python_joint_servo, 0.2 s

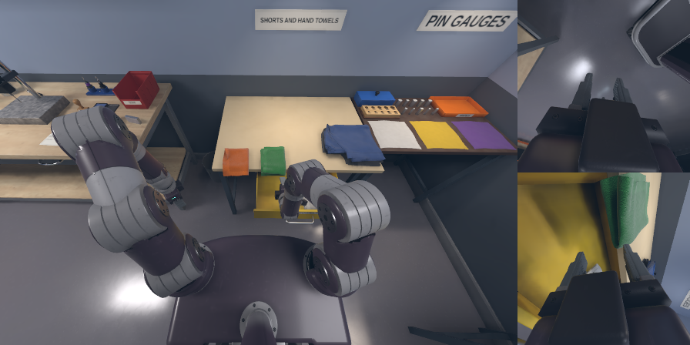R joints -17 28 85 72 16 -62 -87, 458 -120 807, 84 1 -54, 54 -2 84, 69. L joints 30 24 27 113 1 14 -86, 335 350 893, 1 0 -100, -82 -58 -1, 41. Torso joints 730. Base. Head 0 56. Camera 13 1 1594, 56 0 -83, 0 -100 0
right.servo_j([-0.305, 0.486, 1.482, 1.257, 0.278, -1.082, -1.515])
right.gripper.move(0.069)
left.servo_j([0.532, 0.427, 0.476, 1.977, 0.013, 0.253, -1.501])
left.gripper.move(0.041)
torso.move(0.730)
base.move(0.000, 0.000, 0.000)
head.move(0.002, 0.979)

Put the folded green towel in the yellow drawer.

right.servo_j([-0.418, 0.631, 1.496, 1.109, 0.393, -1.235, -1.506])
right.gripper.move(0.070)
left.servo_j([0.532, 0.427, 0.475, 1.977, 0.015, 0.253, -1.503])
